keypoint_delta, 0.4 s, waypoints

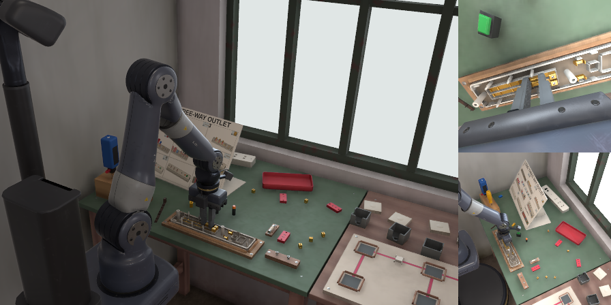R -44 845 1198, 0 100 0, 87 0 -49, 16. Base. Camera 882, 1 45 89, 100 -3 0

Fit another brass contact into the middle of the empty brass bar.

R500492500491499505508499495 B500500500
